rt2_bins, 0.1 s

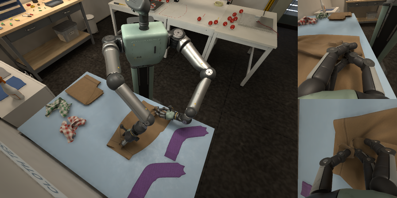R 613 -255 851, -2 -56 -83, -82 48 -31, 0, tips 0 0 139, 23 49 147, 0 13 150, -23 49 147. L 422 36 876, -62 -74 -27, -73 67 -12, 0, tips 0 0 140, 23 14 139, 0 -13 150, -23 12 140. Base. Camera 996 -150 1824, -59 12 -80, 19 98 0

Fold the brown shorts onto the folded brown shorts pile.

0 130 129 128 126 129 128 255 128 128 128 128 128 128 128 128 128 128 128 128 130 131 127 124 132 128 255 128 128 128 128 128 128 128 128 128 128 128 128 128 128 128
